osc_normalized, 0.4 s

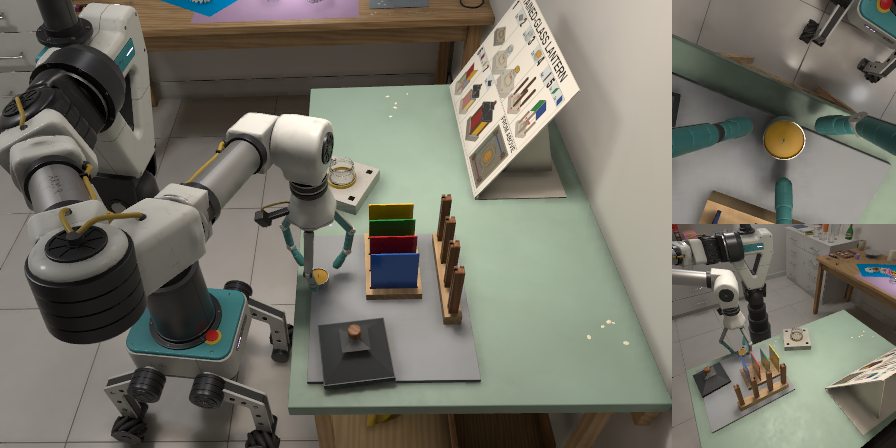R 429 -191 894, 0 0 -100, 0 100 0, 60, tips 0 -36 199, 32 18 199, -31 18 199. Base. Camera 580 -836 1705, -12 68 -72, 99 12 -4

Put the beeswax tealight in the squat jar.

[0.000, 0.000, -0.067, 0.000, 0.000, 0.000, 0.41, 0.000, 0.007, 0.000, -0.014, -0.005, -0.001, 0.017, -0.006, -0.001, 0.000, 0.000, 0.000]
